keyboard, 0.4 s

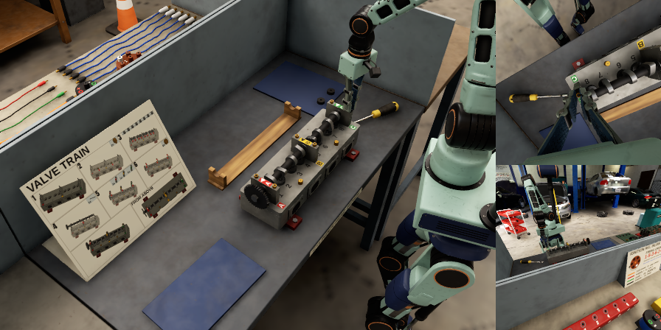R 313 968 1199, 0 100 -1, -76 -1 -65, 9. Base. Camera 1140, 0 72 70, 100 0 0

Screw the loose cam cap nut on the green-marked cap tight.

> e48 l1 x9
